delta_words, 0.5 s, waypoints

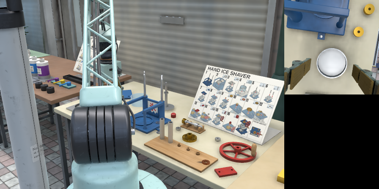R -188 617 1525, 0 100 0, -69 0 -72, 116. Base. Camera 686, -1 35 94, 100 3 0

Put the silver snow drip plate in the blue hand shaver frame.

R down 40 near 1 tipaway 0
